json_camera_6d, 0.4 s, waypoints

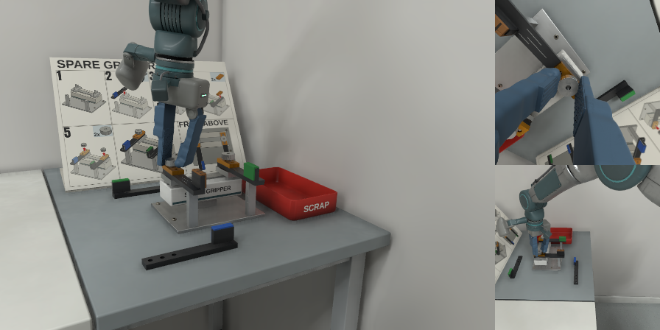R -144 -12 712, -14 94 31, -91 -25 33, 24. Base. Camera 280, 3 -96 -26
{"arm": {"position": [-0.144, -0.012, 0.712], "rotation": [-0.391, 0.238, -0.889, -0.910, -0.247, 0.334], "gripper": 0.024}, "base": [0.000, 0.000, 0.000]}

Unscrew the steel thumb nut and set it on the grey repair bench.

{"arm": {"position": [-0.143, -0.010, 0.702], "rotation": [0.491, 0.252, -0.834, -0.860, -0.012, -0.510], "gripper": 0.000}, "base": [0.000, 0.000, 0.000]}
